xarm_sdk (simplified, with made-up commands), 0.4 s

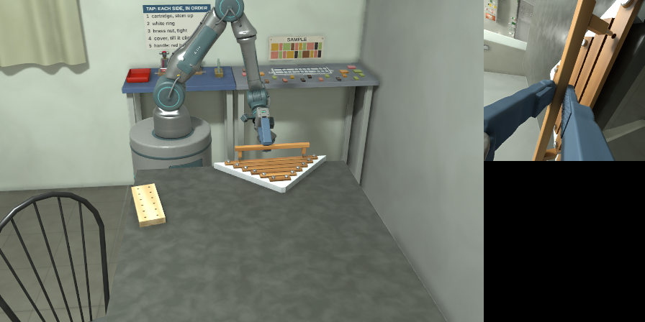R 390 235 829, 82 -32 -47, -45 15 -88, 16. Base. Camera 1700 -596 1584, -77 43 -46, 48 88 0
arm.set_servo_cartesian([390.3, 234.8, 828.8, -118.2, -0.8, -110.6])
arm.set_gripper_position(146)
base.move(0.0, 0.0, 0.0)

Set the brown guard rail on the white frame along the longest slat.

arm.set_servo_cartesian([389.4, 235.0, 820.0, -118.2, -0.7, -110.6])
arm.set_gripper_position(0)
base.move(0.0, -0.1, 0.0)
